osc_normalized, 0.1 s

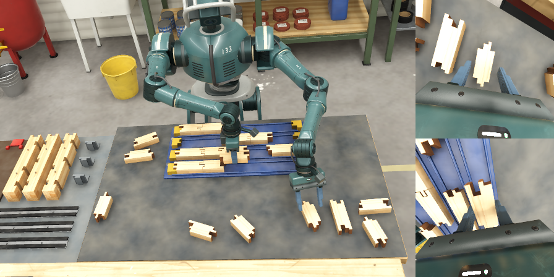R 458 85 80, 0 0 -100, 100 2 0, 43. L 687 348 65, 39 9 -92, 24 -97 0, 59. Base. Camera 1688 226 1332, -72 -14 -68, -8 99 -12

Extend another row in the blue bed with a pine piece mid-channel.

[0.002, 0.000, -0.021, 0.000, 0.000, 0.000, 0.39, 0.004, 0.005, -0.004, 0.000, 0.000, 0.000, -0.08, 0.000, 0.000, 0.000]
